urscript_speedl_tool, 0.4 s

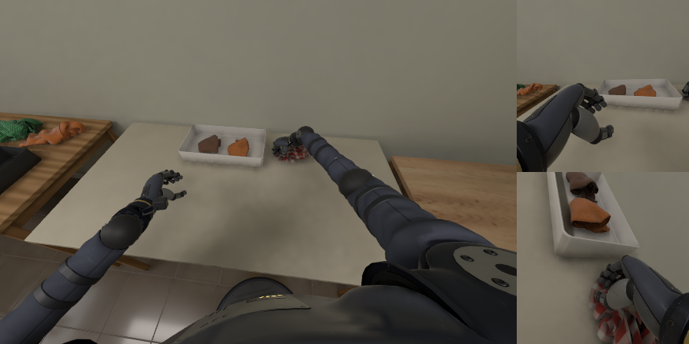R 107 654 619, -1 100 1, -68 -1 73, 14, tips 15 33 124, 21 63 125, 4 61 124, -12 61 122, -28 64 109. L -264 487 324, 36 77 53, 41 37 -83, 39, tips 15 -20 124, 21 -74 125, 4 -74 125, -12 -75 122, -28 -76 110. Base. Head -12 52. Camera 1470, 0 79 62, 100 0 0

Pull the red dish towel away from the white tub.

speedl(in_tool([0.000, 0.001, 0.001, 0.00, 0.00, 0.00]), a=5) # right
rq_move(255) # right
set_thumb([0.008, 0.063, -0.024]) # right
set_index([-0.002, -0.031, -0.010]) # right
set_middle([0.000, -0.015, -0.005]) # right
set_ring([0.000, -0.013, -0.001]) # right
set_little([0.000, -0.013, 0.000]) # right
speedl(in_tool([0.000, 0.000, 0.000, 0.00, 0.00, 0.00]), a=5) # left
rq_move(151) # left
set_thumb([0.000, 0.000, 0.000]) # left
set_index([0.000, 0.000, 0.000]) # left
set_middle([0.000, 0.000, 0.000]) # left
set_ring([0.000, 0.000, 0.000]) # left
set_little([0.000, 0.000, 0.000]) # left
set_base([0.000, 0.000, 0.000])
set_head([0.00, 0.00])
